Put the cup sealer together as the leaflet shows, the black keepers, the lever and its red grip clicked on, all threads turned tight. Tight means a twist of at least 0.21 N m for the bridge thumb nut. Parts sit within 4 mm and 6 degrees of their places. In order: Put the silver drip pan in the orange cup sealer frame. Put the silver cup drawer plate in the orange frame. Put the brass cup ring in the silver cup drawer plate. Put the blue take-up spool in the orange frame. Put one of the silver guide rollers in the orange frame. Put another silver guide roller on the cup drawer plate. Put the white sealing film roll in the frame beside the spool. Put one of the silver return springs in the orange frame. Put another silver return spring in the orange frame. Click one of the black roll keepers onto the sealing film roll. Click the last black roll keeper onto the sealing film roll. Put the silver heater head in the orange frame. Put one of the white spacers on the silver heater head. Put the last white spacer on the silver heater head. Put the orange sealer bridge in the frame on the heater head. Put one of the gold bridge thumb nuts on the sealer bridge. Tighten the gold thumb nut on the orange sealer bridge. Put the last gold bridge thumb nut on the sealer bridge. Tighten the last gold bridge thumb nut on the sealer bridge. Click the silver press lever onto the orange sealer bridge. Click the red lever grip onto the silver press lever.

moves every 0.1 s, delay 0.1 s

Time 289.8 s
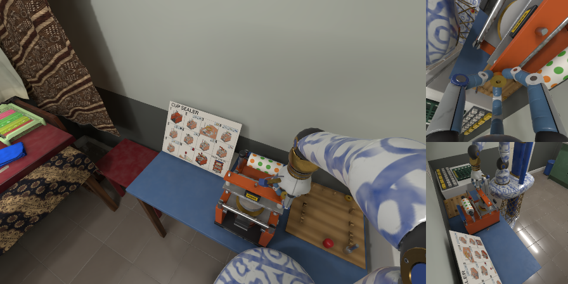C546 R557635324506600502545495589021t500484645i517509645m483511646e541530254

R499499503501555500500
R500499504501555500500
R501499504501555501500
R501499503501555500500
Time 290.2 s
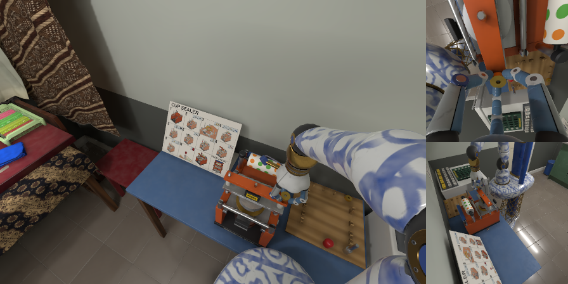C546 R557635325506600498593495537021t500484645i517509645m482510646e544531257

R501499503500555500500
R502499503500555500500
R502499503501555500500
R502499502501555500500t500520489i473485480m532482476
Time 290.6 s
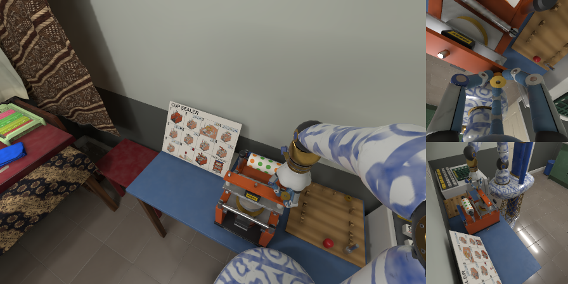C546 R557635326502600495585496447021t500484645i516510645m481510647e548531259

R502499502500556500500
R502499502500552500500
R502499501500532499500
R501499501500511499500
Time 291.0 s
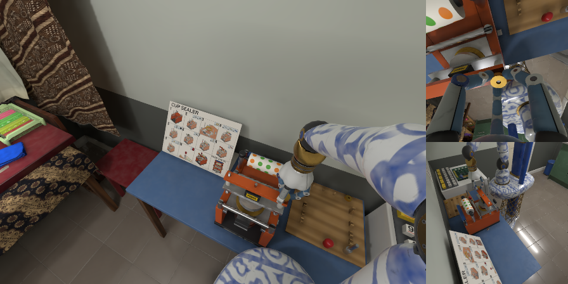C546 R557635326497600496523496403021t500485645i517510645m482511646e548531260

hold
hold
R501499502500498500500t500514493i478488486m525485484
R501499502500497500500t500505498i492496496m509494496
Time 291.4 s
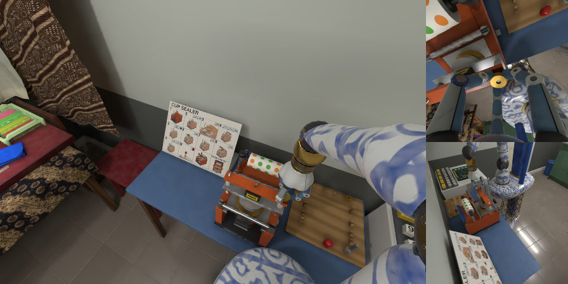C546 R558635326498600496519496402021t500485645i517510645m482511646e548531260

R501497501500493500500t500499500i501500500m500500501
R500495501501485500500t500499500i501500500m499500500
R500496500501467499500t500498500i501500500m500501499
R499497498502450499500t500498500i502501500m500501499
